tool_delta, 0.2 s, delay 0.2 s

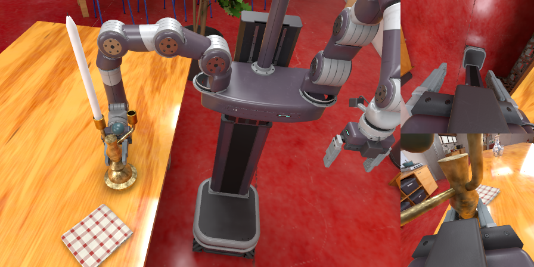R -233 751 564, 12 20 -97, -99 1 -12, 43. L 418 554 437, 0 100 0, -99 0 10, 94. Camera 871, 5 73 68, 100 -6 0

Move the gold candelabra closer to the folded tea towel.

R494499500500500500490 L499499500500500500500
